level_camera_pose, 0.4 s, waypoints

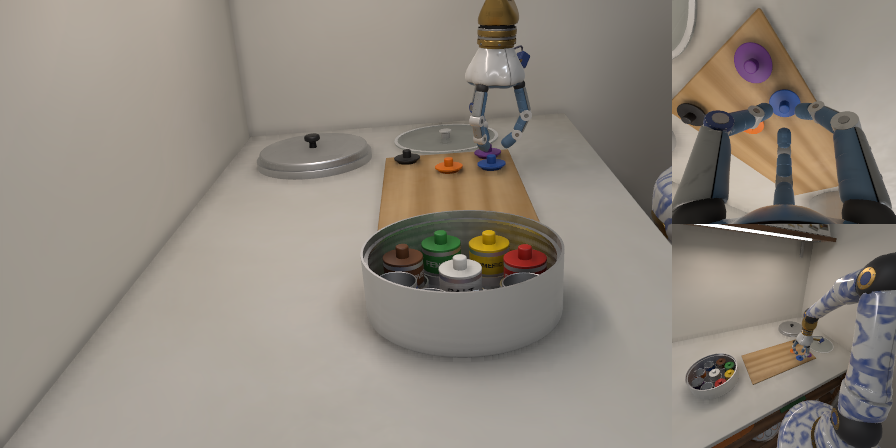R 223 329 1141, -7 100 0, 33 2 -94, 30, tips 0 -23 146, 20 12 146, -20 12 147. Base. Camera 388, -4 37 93, 99 10 0
R556582535493600500533502406030t500500500i500500500m500500500 B500500500

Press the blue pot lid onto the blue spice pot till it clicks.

R555588535494600501533503406018t500506500i495496500m506496499
